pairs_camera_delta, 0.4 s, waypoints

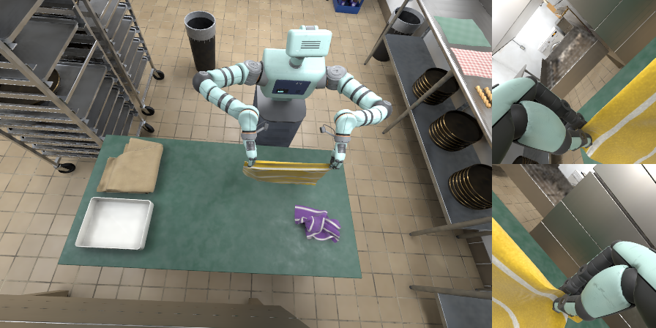R 22 -3 950, -5 60 80, 9 80 -60, 0, tips 14 29 106, 18 42 105, 3 43 106. L 381 7 974, -7 61 79, -2 -79 61, 0, tips 12 -32 105, 18 -42 106, 5 -42 105. Base. Camera 1147, 7 -43 -90

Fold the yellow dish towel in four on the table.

R: position x=-7 y=+0 z=+1 rotation rx=+0.0 ry=+0.2 rz=-0.1 grip=-1 thumb thumb_x=+1 thumb_y=+25 thumb_z=-10 index index_x=-2 index_y=-15 index_z=-6 middle middle_x=+1 middle_y=-7 middle_z=-4 | L: position x=-6 y=-1 z=-1 rotation rx=+0.0 ry=+0.2 rz=-0.1 thumb thumb_x=+3 thumb_y=-24 thumb_z=-10 index index_x=-2 index_y=+14 index_z=-7 middle middle_x=+0 middle_y=+7 middle_z=-4 | base forward=+2 left=-101 turn_left=-1.6
